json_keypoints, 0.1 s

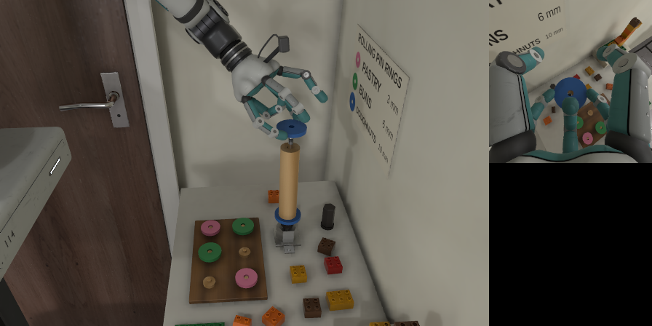R 605 218 1056, 62 -40 -67, -77 -20 -60, 70, tips 0 -73 146, 70 -23 147, 23 27 149, 12 -17 93, -33 -13 149. Base. Camera 506 -480 1444, 1 82 -57, 100 -3 -3
{"arm": {"points": [530.3, 265.9, 1136.5, 640.3, 227.6, 1082.8, 570.3, 209.2, 1028.6], "thumb": [0.0, -73.5, 146.3], "index": [70.0, -22.9, 146.8], "middle": [22.8, 27.5, 149.2], "ring": [11.9, -16.7, 92.9], "little": [-33.4, -12.6, 149.3]}, "base": [0.0, 0.0, 0.000]}

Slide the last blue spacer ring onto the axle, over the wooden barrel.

{"arm": {"points": [531.8, 266.7, 1126.9, 636.7, 227.6, 1069.4, 578.4, 211.9, 1023.6], "thumb": [0.0, -74.2, 146.5], "index": [70.4, -23.1, 146.8], "middle": [13.1, 18.7, 145.4], "ring": [12.0, -16.9, 92.8], "little": [-21.6, -6.2, 145.5]}}
